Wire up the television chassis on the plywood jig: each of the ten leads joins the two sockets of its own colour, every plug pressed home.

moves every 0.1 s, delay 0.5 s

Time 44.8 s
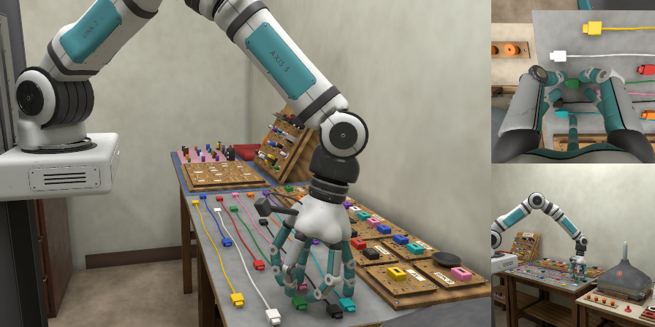C513 R521581396477597495563519575081t500470646i528491647m518524647r450569647l471491646e464455428

R497499563499540496500r507491500
R497500562499540496500r507491500
R496500560499540496500r507491500
R496500558498540496500r507491500
R497500556497539497500r507491500
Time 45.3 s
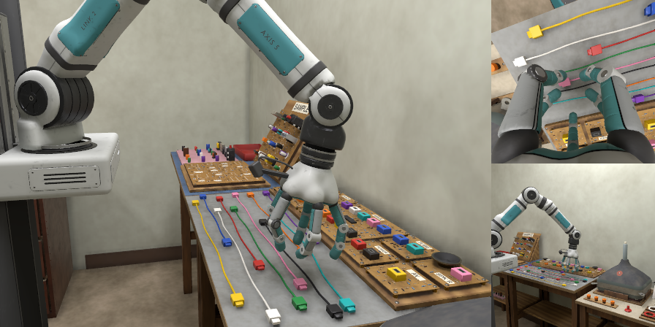C513 R521575423481598503590516541072t500470646i529490647m518524647r458557647l471491646e459446440

R498499554497537497500r507490500
R498499552498536498500r507490500
R497499551498534499500r507490500
R497500551497533499500r507490500
R497500553497533499500r507490500
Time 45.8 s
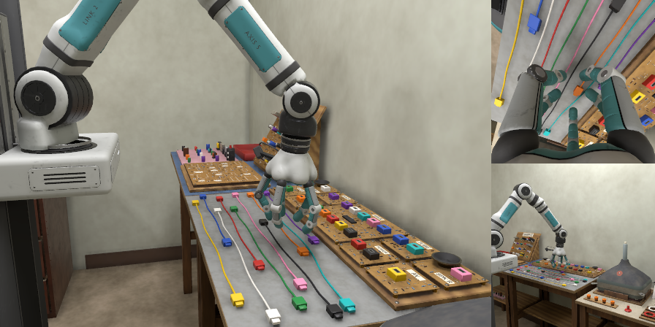C513 R520575456493599508594509467061t500470646i529490647m518524647r468544647l471491646e453440453

R498500555497533500500t500501500i497501499m498498499r501498499l503500499
R498500559498530500500t500506498i492503496m495493496r503496497l508502497
R498502561498525500500t500500501i500501500m500501500r503496500l500499500
R498506546499515501500t500499501i502500501l498499501
R498509527t500497501m503504502
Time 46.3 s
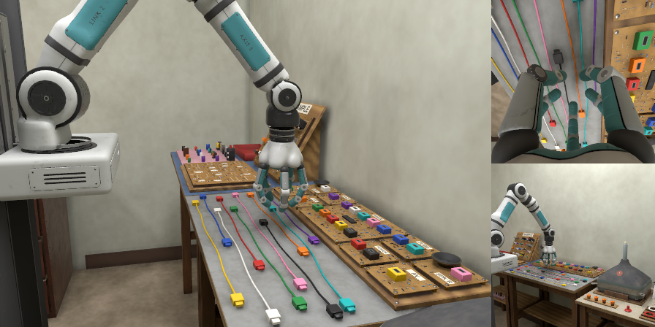C513 R519575488500600503550503413048t500470646i529490647m518524647r479529647l471491646e451439466

R499506510i502499501
hold
hold
hold
R499500499
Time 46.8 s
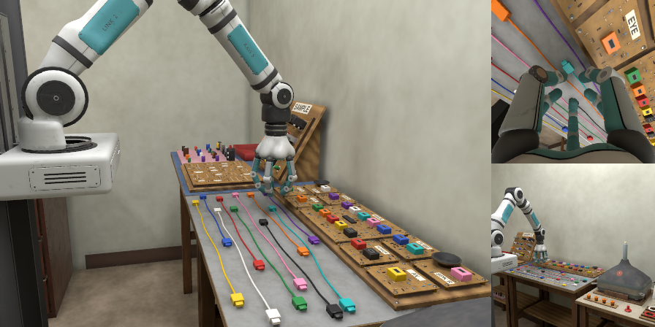C513 R519578512499600500522500402044t500470647i528491646m517524646r482525647l472491646e453445479

hold
R499499499
hold
hold
hold
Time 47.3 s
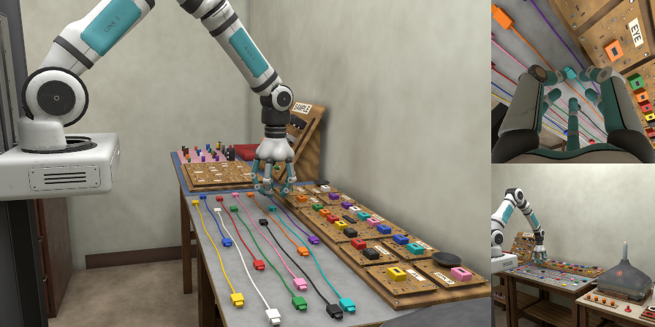C513 R519579512499600501522501402044t500470647i528491647m518524647r482524647l472490646e454445480

R500499498
hold
R500499498
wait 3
Ri499500500l501501500
hold
